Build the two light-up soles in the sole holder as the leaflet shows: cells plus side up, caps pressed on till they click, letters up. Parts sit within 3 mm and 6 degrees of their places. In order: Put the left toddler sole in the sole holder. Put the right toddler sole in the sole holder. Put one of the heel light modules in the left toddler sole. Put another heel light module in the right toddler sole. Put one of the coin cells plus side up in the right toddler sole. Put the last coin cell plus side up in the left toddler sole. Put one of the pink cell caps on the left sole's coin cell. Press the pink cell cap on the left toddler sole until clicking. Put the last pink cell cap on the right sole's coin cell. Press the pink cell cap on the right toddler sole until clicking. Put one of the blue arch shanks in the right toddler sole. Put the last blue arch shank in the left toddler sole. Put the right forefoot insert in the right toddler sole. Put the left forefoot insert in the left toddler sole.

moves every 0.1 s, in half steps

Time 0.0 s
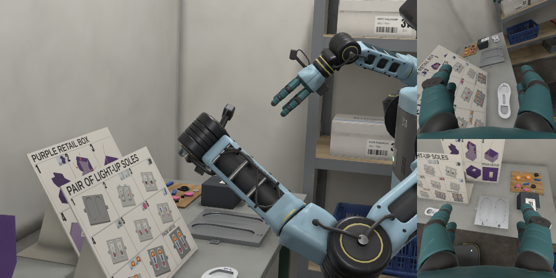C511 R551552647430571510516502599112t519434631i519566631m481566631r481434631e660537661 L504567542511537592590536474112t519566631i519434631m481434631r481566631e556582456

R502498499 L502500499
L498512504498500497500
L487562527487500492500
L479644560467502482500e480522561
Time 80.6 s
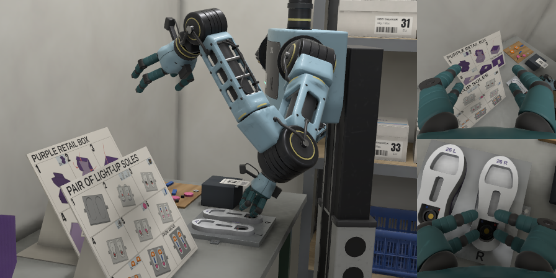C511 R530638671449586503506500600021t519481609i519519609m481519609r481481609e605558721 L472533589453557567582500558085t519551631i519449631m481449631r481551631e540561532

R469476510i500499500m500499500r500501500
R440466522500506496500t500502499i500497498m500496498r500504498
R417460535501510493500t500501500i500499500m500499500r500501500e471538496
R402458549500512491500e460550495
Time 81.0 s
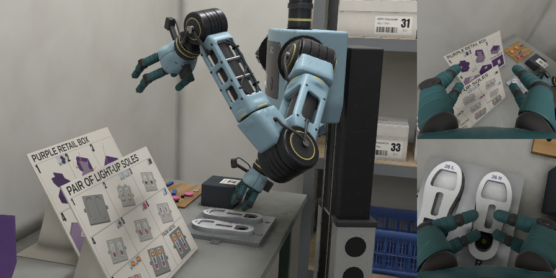C511 R522633673450587505509500600019t519482609i519517608m481517608r481483608e603561720 L472532589453557567582500558085t519551631i519449631m481449631r481551631e540561532

R399456562499514489500i500501501e452554496
R404454573498514487500e449552500
R410452581500514487500e444552503
R421450589499514485500
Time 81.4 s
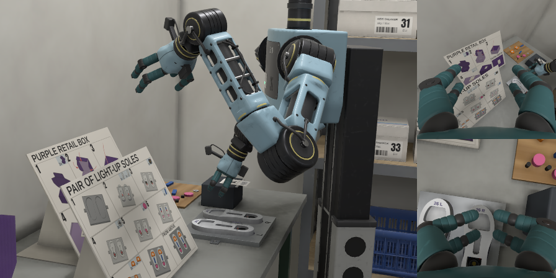C511 R506626685457590508517499599020t519482609i519518609m481518609r481482609e595570720 L471533589453557567582500558085t519551631i519449631m481449631r481551631e540561532

R429450596499512485500
R437452604497512484500
R442458610496512482500e433536519
R449468615495514480500e430532525
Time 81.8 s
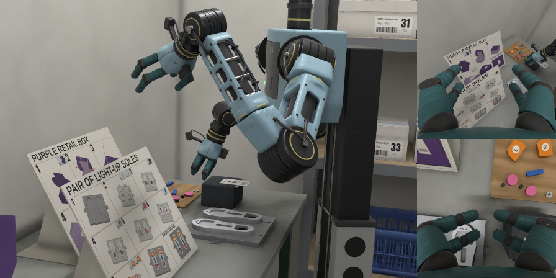C511 R495618701466594509523499597020t519482609i519518609m481518609r481482609e584577722 L471533589453557567582500558085t519551631i519449631m481449631r481551631e540561532

R453480620495514480500e427526528
R460502619492512479500e433520527
R465526617492510479500e440512529
R474552612493508481500e454506529
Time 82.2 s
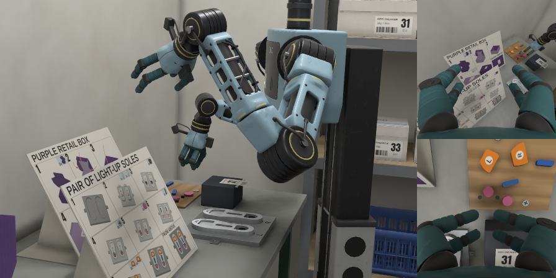C511 R487618721479597506530500595020t519482609i519518609m481518609r481482609e573581726 L471533589453557567582500558085t519551631i519449631m481449631r481551631e540561532

R482568606495506485500
R496578602496502487500
R506580597497500490500
R516574590498498492500
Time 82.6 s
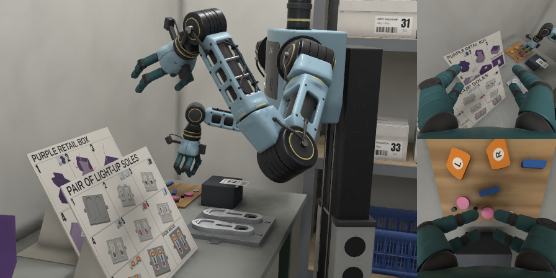C511 R485630738488599503532501595020t519482609i519518609m481518609r481482609e568581730 L471533589453557567582500558085t519551631i519449631m481449631r481551631e540561532

R522566578499498494500
R520556561
R519546544
R511530523502500499500
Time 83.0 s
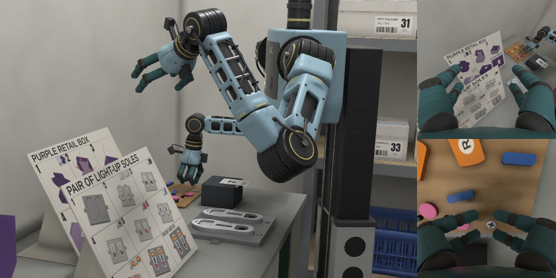C511 R488640749491600502531501595020t519482609i519518609m481518609r481482609e568579733 L471533589453557567582500558085t519551631i519449631m481449631r481551631e540561532

R507514510
hold
hold
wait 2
R504500498
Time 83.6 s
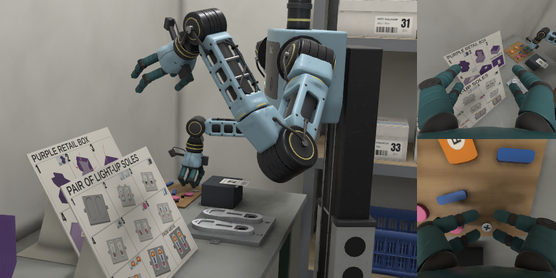C511 R489642751491600503531500595020t519482609i519518609m481518609r481482609e568579733 L471533589453557567582500558085t519551631i519449631m481449631r481551631e540561532

R503498496
hold
hold
hold
R504510503
